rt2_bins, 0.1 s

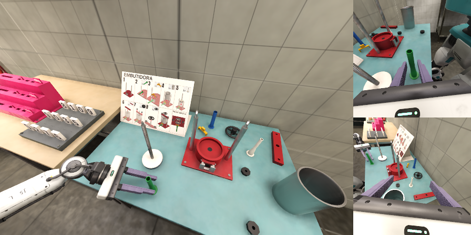R 353 -487 326, 58 58 -57, 71 -71 0, 128. L 303 100 63, -1 -87 -50, -100 2 0, 37. Base. Camera 153 2 561, 73 2 -68, 3 -100 0

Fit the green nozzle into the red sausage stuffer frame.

0 128 128 128 128 128 128 0 128 128 128 128 128 128 190 128 128 128
